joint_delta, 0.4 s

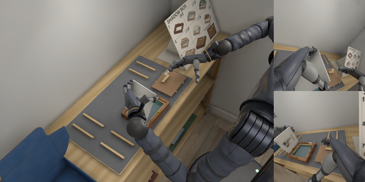R joints 45 63 -67 135 31 -34 105, 433 -63 921, 0 82 -57, 100 0 0, 96, tips 15 -24 116, 21 118 118, 4 118 118, -12 119 114, -28 115 94. L joints 13 19 12 119 74 -76 36, 497 158 990, 0 -93 -38, -100 4 -9, 96, tips 14 17 120, 21 -114 119, 4 -112 121, -12 -113 117, -28 -106 101. Torso joints 636. Camera 93 712 1789, 41 -51 -76, -81 -59 -4

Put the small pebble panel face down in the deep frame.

R500500500500500500500496t500519508i500478508m500479507r499480507l500482512 L482497494496488511482500t500496501i500502501m500500501r499502501l500499499
